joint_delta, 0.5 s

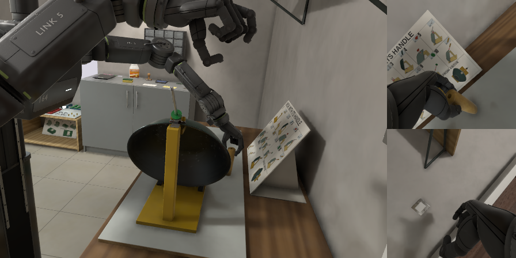R joints 68 55 -33 113 38 -72 40, 603 -279 507, 64 0 -77, 77 0 64, 23, tips 13 15 91, 14 64 91, 5 36 62, -9 33 56, -18 33 50. L joints 92 45 -123 80 60 -32 60, 632 285 109, 0 0 -100, -100 0 0, 22, tips 12 -21 104, 20 -57 106, 5 -55 105, -8 -33 53, -18 -33 48. Torso joints 784. Base. Camera 602 -727 538, -11 94 -33, 99 15 8

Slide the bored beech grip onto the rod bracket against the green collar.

R500500500500500500500501i500501501m500500500r500500500l500500500 L513506501511511490491485t501488497i499508497m500504498r500500496l500500496 B500500500
